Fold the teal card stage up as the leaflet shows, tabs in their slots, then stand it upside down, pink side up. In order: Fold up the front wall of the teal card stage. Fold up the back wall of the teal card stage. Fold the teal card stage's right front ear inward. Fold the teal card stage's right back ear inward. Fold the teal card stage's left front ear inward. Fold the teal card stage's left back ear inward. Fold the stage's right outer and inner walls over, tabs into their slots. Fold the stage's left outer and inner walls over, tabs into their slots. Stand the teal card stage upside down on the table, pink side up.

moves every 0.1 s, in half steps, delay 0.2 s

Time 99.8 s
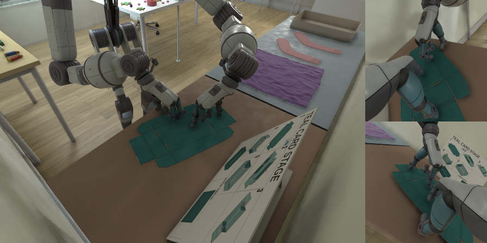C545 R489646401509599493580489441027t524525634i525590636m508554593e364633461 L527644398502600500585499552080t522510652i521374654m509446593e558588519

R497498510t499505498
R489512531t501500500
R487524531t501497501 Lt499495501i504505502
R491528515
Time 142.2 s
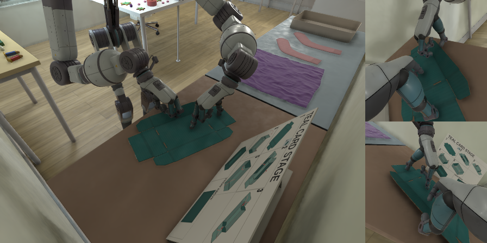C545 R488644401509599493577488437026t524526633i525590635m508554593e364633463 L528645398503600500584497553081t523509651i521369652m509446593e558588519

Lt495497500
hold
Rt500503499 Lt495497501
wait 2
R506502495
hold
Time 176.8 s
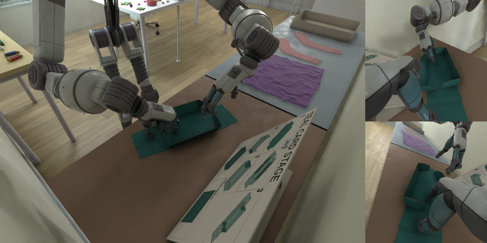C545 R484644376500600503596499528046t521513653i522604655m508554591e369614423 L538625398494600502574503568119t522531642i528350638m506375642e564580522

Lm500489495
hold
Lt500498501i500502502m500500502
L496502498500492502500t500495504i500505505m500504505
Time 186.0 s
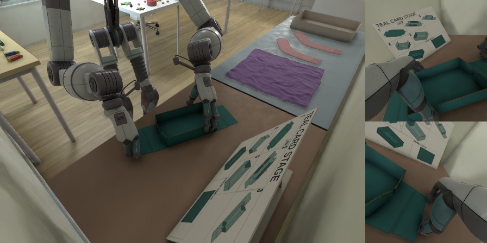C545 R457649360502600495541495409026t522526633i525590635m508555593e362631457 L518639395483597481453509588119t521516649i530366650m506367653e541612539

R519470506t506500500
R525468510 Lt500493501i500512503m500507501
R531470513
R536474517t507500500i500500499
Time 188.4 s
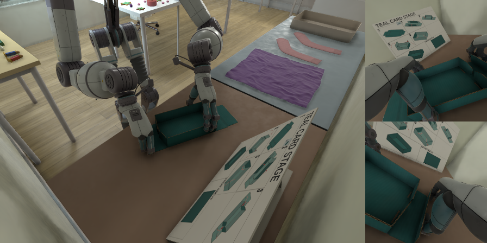C545 R469649365502600495541495409025t522527633i525591635m508555593e371633459 L518639395483597481453509588119t521516649i529367650m505367653e541612539

R506486503t504499500i500499499
R508478503
R511472505t505499500
R515468507
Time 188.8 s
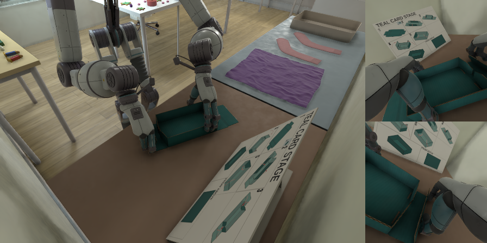C545 R470648365502600495541495409026t522526633i525591635m508555593e372633459 L519639395483597481453509588119t520516649i529366650m505366653e541612539

R519468510t505499500
R525468512
R527472511t505499501 Lt502492502i501512504
R527480511t505499501 Lt503492502
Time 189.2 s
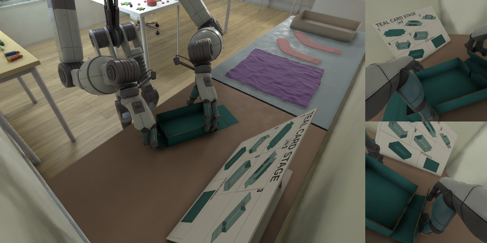C545 R472641366502600495541495409026t523526633i525590635m508555593e375633457 L519639395483597481453508588119t520515649i529367650m505366653e541612539

R527486511t505499501e517496486
R525494512494498499500e491496489
R521506510483490492500t503499502e462502506
R515514513477480486500t502499502
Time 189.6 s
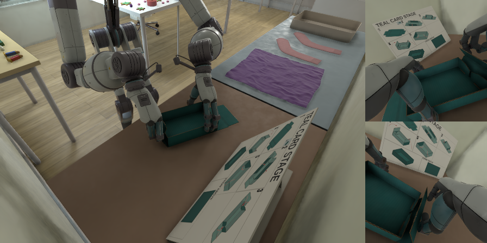C545 R477636369502600495542494409026t526526632i525590635m508555593e379632455 L518639395482597481453508588119t520515649i529366650m505366653e541612539

R509520513475474486500
R507516511474472484500
R505506510478468484500t498500500i500500501
R505504514483464486500t497501499
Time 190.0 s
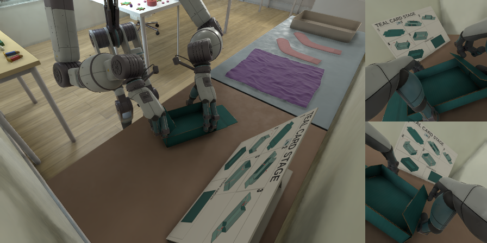C545 R480637370512597481553477418027t528525634i525590635m508555593e370632457 L518639395482597481453509588119t522516650i530366650m506367653e541612539

R507504515487462485500i500499500
R509504515491460487500t498500499
R512504517495458490500
R514504517500458496500i501497499 Lt503489503i501508503m501508502
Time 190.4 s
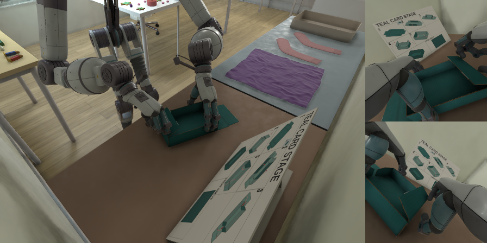C545 R481637372527593474567463436027t525526633i524592636m508555593e354629456 L519639396482597482453508588119t519515649i529366650m505367653e541612539

R514508517504456504500
R507508505507460511500
R504510502512466521500i500499500
R504510502515476529500 Lt499489502
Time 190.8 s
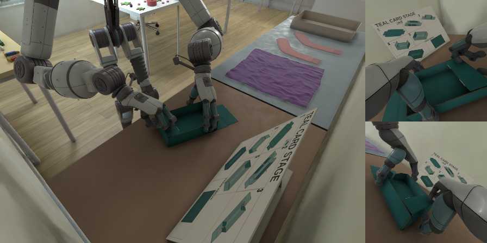C545 R484638375533592481582462457026t524526633i525590635m508555593e342620442 L518639395482597481453508588119t520516650i530365650m506367653e541612539

R504510500515482535500
R504508500513490529500
R502504498507494515500
Ri500500501
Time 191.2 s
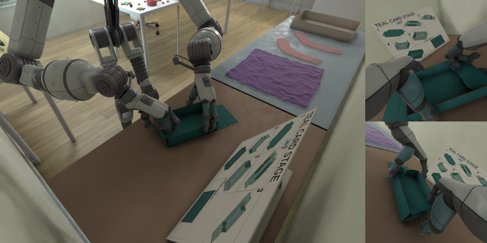C545 R484640376516598494593482468026t524526633i525589634m508555593e343609425 L518639395482597482453508588119t521515650i530365650m506366653e541612539

hold
hold
hold
R492502505503498510500t500497503i499504503 Lt497490501i500511503
R487500511506496518500t498494508i498506507
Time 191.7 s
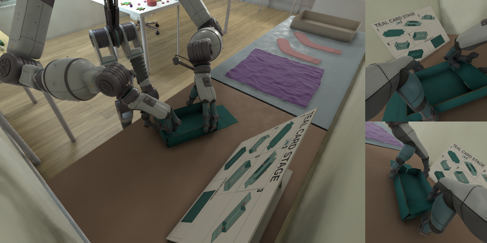C545 R484640376513599496594487469026t524526633i525590635m508555593e346607421 L518639395482597482453508588119t521514650i530365650m506366653e541612539

R487498507506494522500t495491513i496509513
R490496501506492520500t498491514i496516517
R489494495506492520500t502491512i498509513
R489494493506492520500i501500506
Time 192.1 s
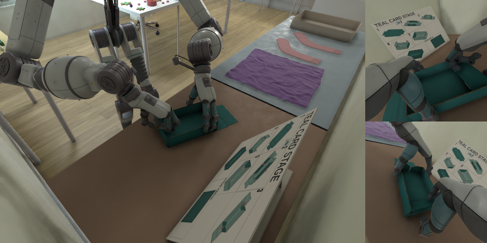C545 R481640378504600499596496472036t522519642i523598644m508555593e347605418 L518639395482597482453508588119t520514650i530365650m506366653e541612539

R489494493506492520500t502496503
R491494493506492520500t501499500i501495500
R491494493504494520500i500496500
R489494491504494520500t498500500
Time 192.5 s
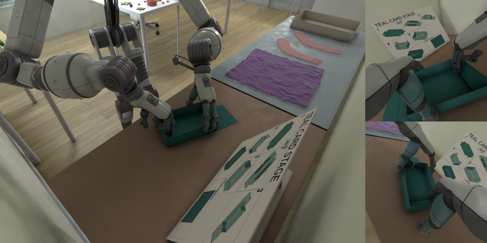C545 R479639377490599502597510477050t524510654i521607657m508555593e352601412 L518639395482597482453508588119t520514650i530365650m506366653e541612539

R487494491504494518500i500496499
R487494489504494516500
R487498489501498510500i499493499
R487500491i499492499
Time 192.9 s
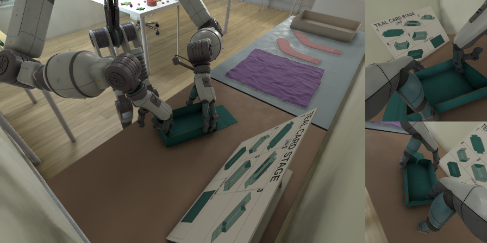C545 R476637376477597504596523483052t522510654i522609656m508555593e357598407 L517639395482597482453508588119t520514650i531365650m507366653e541612538

R489506495i499491499 Lt495491501m500509501
R491510495i499490499
R493518495i499489500
R493524495500502502500i498488500
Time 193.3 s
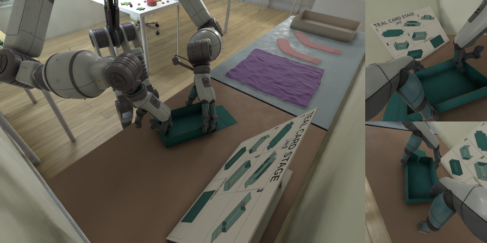C545 R474637375473596504595527484052t522510654i522610655m508555593e357597406 L517639395482597482454508588119t521514650i531365650m507366653e541612538

R492532497
R492536497i498489500
R492538497i498489500
R494540499503502506500i498489499
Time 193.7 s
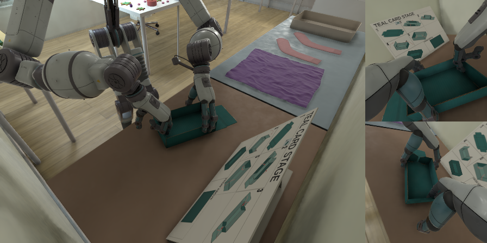C545 R475638375475597503596525485050t522510654i522607655m509554592e357597407 L517639395482597482454508588119t521514650i532365650m508366653e540612538

R496542500
R498542502505504506500
R500542504
R500542504507502507500i499494500
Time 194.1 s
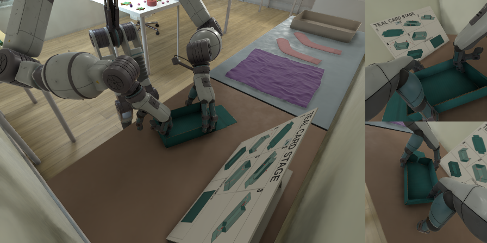C545 R475639375479598501596521484048t522510654i522604654m509553591e355598408 L517639395482597482453508588119t521514650i532365650m508366653e540612538

R500542504507500507500i499495500
R500542504i499497500m499504506
R501542506i499498500m499505506
Ri499499500m499505507
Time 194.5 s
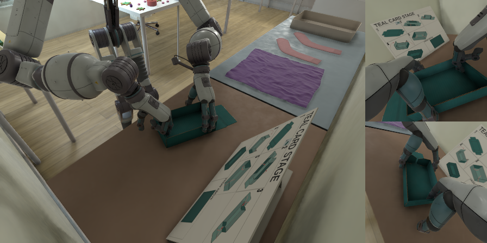C545 R476639375483599501597517483046t522510654i521601654m509552589e354599409 L517639395482597482453508588119t521514650i531365650m507366653e540612538

R498542504i499500500
R496538500507500511500i500504500m499503505
R496530500507500509500i501505500
R498520502i501504500
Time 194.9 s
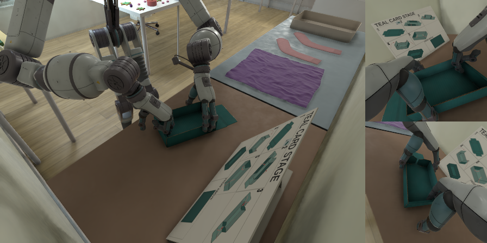C545 R478640376483599500597517483047t522510654i521600654m509555592e355600409 L517639396482597482453508588119t521514650i531365650m507366653e540612539

R500508502
R502496502i500501500
R500496500 L504508498
Rm500499500
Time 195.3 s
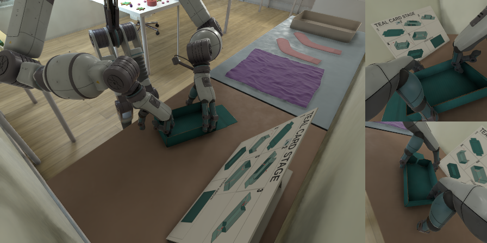C545 R477639376482598501597518483050t522510654i521605654m508556595e355600409 L517639395482597482453508588119t519514650i531365650m507366653e541612539

R500500500502500502500m501498497
Rm501498496
R502498500500502500500 Lt497493501i499509503m500507501
R504482504500508496500m500499499 L500504500t499498500i500503501m500502500
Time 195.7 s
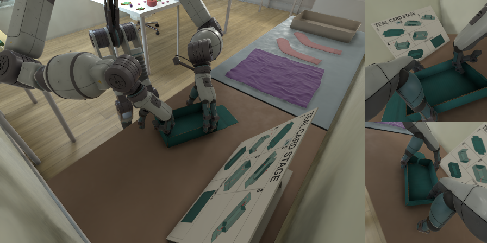C545 R477638376479598503596521484050t522510654i521605654m508556596e356599408 L518639395482597482453508588119t519514650i531365650m507366653e541612538

R507462509499514492500 L500502500t500501500i500499500m500499500
R509450513499522490500 L500500500
R513452515499530488500 Lt500501499i500499499m500499499
R517466510499534486500 L500502502m500499499
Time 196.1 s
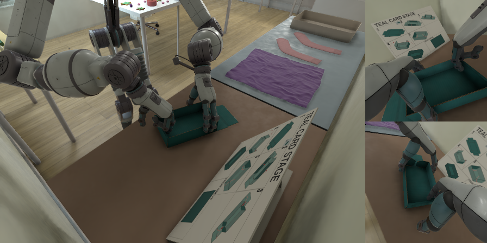C545 R478634377482598504596518479050t522510654i521605654m509555593e356599408 L518639395482597482453508588119t519516649i531364650m507365653e541612538

R517482508499534486500 L500500502t500503498i500497498m500497498
R517498506501534486500e496522524 L502488500500502500500t501508496i500492495m500492495
R517502506501534486500 L508472497t501512494i499489492m499490492
R517506506501536486500 L518460500500504498500t501510495m499491492
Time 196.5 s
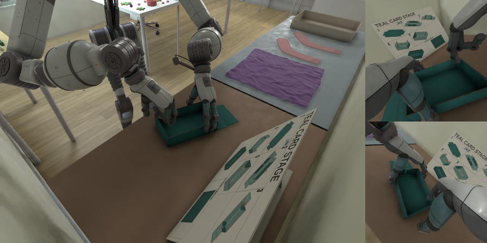C545 R481627379493600506590509458050t522510654i521605654m509554593e355602412 L518639395482597481453508588119t519518648i531362648m507363652e541612539

R517506508499536486500 L526460503502504496500t501507497
R519506508499534486500 L539464508501504494500t501503498i500499500
R519504506499534486500 L549472511503504494500t501502499m500499500
R519506506501536486500 L558486517507502491500e537468509
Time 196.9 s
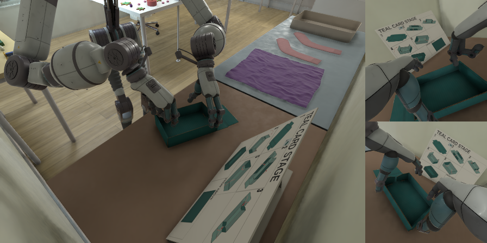C545 R485627380505600507577501436050t522510654i521605654m509554593e356608418 L521632395484597482455509589119t520530642i530352641m506352643e544609538

R517506508501536486500 L562492516509502491500
R517506508499534486500 L564496520509500489500
R517506508499534488500 L562496520509500489500
R517504506499528490500 L554496517509500491500
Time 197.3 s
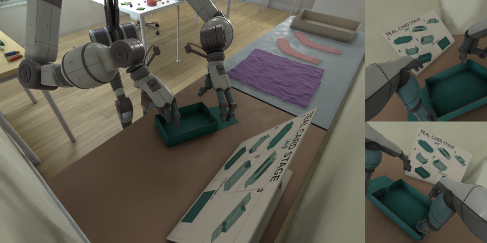C545 R490627381517598505559494419050t522510654i521605654m509554593e359615426 L532628398489598486458508590119t521532641i530352641m506351642e551603539

R513504507499522492500 L541500512507500493500
R506502501500512496500 L523502506
hold
L500500500
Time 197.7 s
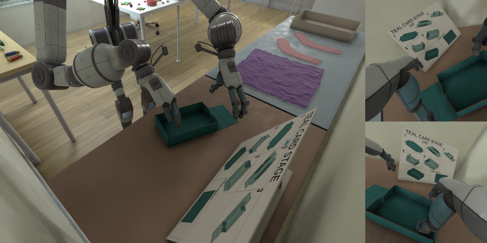C545 R493628383525597501541490409050t522510654i521605654m509554593e364622435 L544627402495600492458505591119t521532641i530352641m506351643e556598541

R500502500500500500500
hold
R500502502
L498500500
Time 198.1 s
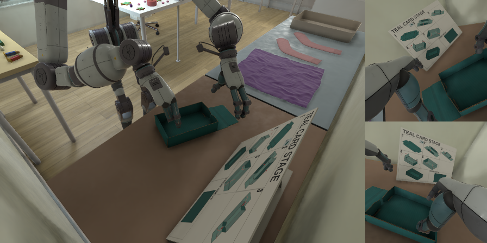C545 R493628383526597501539490408050t522510654i521605654m509554593e365622435 L545627402496600492458505591119t521532641i530352641m506351643e556598541

L498498500
hold
hold
hold
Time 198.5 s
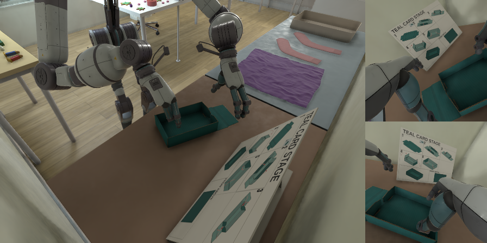C545 R493628383526597501539490408050t522510654i521605654m509554593e365622436 L544627402496600492458505591119t521532641i530352641m506351643e556598541

Ri500501500
Rt500494500i500509498m500501505
Rt499478498i503522495m498516528
Rt500458487i506540485m497557545
Rt501457480i507538483m498588534
Rt500472481i506530482m500579509
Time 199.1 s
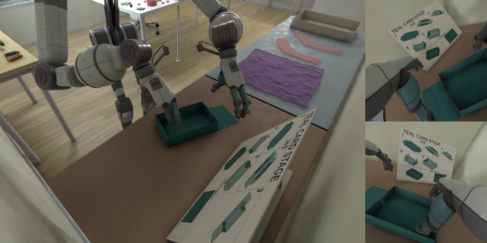C545 R493628383526597501539490408065t521502654i522616652m508557604e365622436 L544627402496600492458505591119t521532641i530352641m506351643e556598541

Rt499487488i503515489
Rt499495494m500520493
Rm500511495
hold
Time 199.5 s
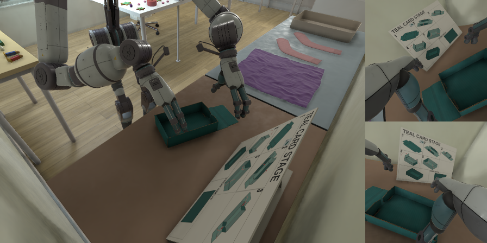C545 R493628383526597501539490408119t521458633i530658632m506649636e365622436 L544627402496600492458505591119t521532641i530352641m506351643e556598541

Lt500498501i498503502m500509502
Lt502493505i496508506m500545501
Lt501488508i493514509m501579479
Lt499484509i494515509m502575455
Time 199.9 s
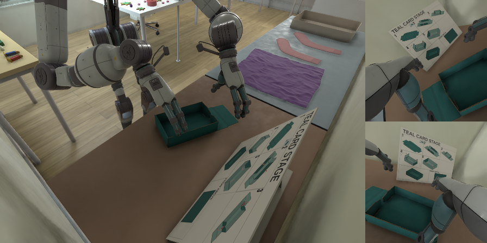C545 R493628383526597501539490408119t521456630i530660630m506660631e365622436 L544627402496600492458505591119t521532641i530352642m506354643e556598541

Lt501488506i496512506m502544454
Lt500493503i498506503
Lm501504490
Lm500501496
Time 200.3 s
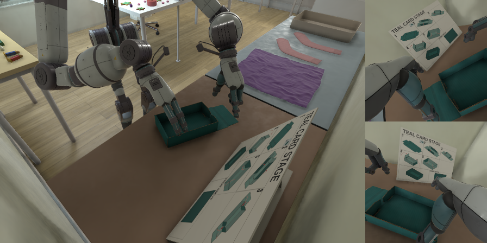C545 R493628383526597501539490408119t521456630i530660630m506660631e365622436 L544627402496600492458505591091t522516651i522368652m508442604e556598541

Li500499500
hold
hold
R504526500t500502501i500498502m500498502 L504504502t500498501i500502501
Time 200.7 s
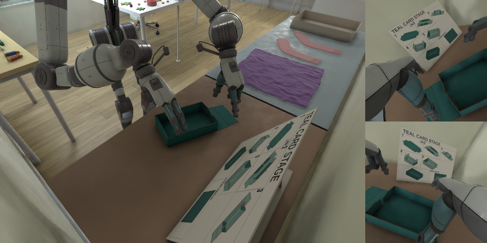C545 R493628383526597501539490408119t521456630i530660630m506660631e365622436 L544627402496600492458505591085t522514652i521370653m508446593e556598541

R506548499500498500500t500505504i500495505m500495505 L511506505t500495501i500505501
R506556501t500508508i500492508m500492508 L519510508502500498500t500492501i500508502
R502542500t500510509i500490509m500490509e489504509 L523510508t500490501i500508501
R500526502t500511509i500489509m500489509 L523512508t500489500i500506499
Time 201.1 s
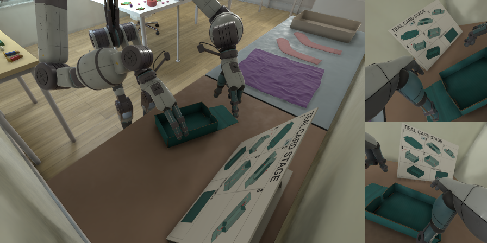C545 R494634383526597501540490409119t521459633i530656634m506657635e364623437 L546628403496600492458505591079t522511653i522377655m508446593e556598542

R498514500t500511507i500489509m500489509 L523512510500500498500i500504498
Ri500489508m500489508 L525510510502500496500i500503498
R500502500t500504502i500489507m500489507 L525512510502500496500t499498499i499504499
Rt500503501i500489506m500489506 L523514508t499494500i499507500e507490511
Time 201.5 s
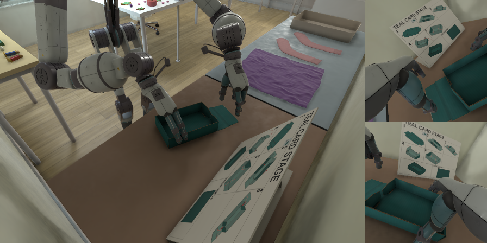C545 R494639383526597501540490409119t521472644i530643646m506643647e363624439 L551630405498600493458505591060t522498654i522388655m508446593e557597544

Rt500497499i500499500m500500499 L523514508502500498500t500491500i500510495
Rt500496497i500499499m500501498 L521512508t500491498i501511490
Rt500505502i500490504m500494502 L519514508500500498500t501490491i503509485
Rt500515505i500485506m500490504 L519516506500498498500t502489484i503508486
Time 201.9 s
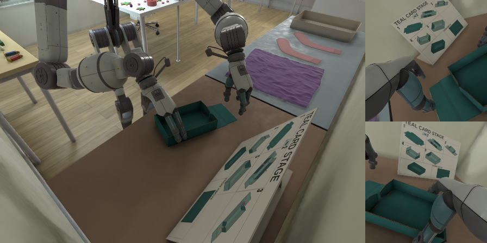C545 R494639383526597501540490409119t521474645i530634651m506635651e363623439 L556632406499600494458505591048t522491653i521398652m508446593e558595547

Rt500498500i500503499m500502500 L519516506t502491483i501503492
Rt500496498i500501499m500502500 L519516506502500498500t501496490i501503496
Rt500503501i500494503m500498501 L519516506t500497496i500499500
R500504500t500508503 L516516504500500498500t500498501i500502500m500500499
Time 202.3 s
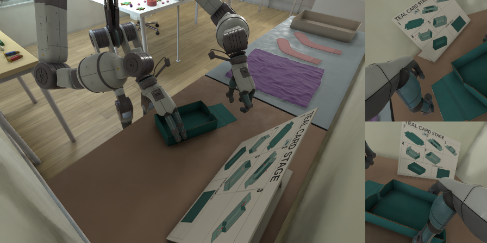C545 R494639383526597501540490409119t521476646i530632652m506632653e363624439 L559635408500600495458505590030t524477636i524408636m508446593e559596548

R500506500t500506502 L513518505t500500499m501500500
R500508500t500501500i499495502m499500500 L509522505500500498500t500499500i500499500m501500500
Ri499493502 L504526502t501496497i501504498m500500499
L502524500t500500499i500501499m499500500
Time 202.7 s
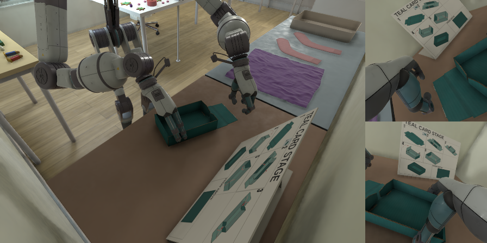C545 R494639383526596501540490409119t522479647i531632653m506629654e363624439 L562639409502600495458505591028t524476634i525409636m509446593e559596550

Ri499494502 L500518498t500499499i500502499
Lt500501500i500499500
hold
hold
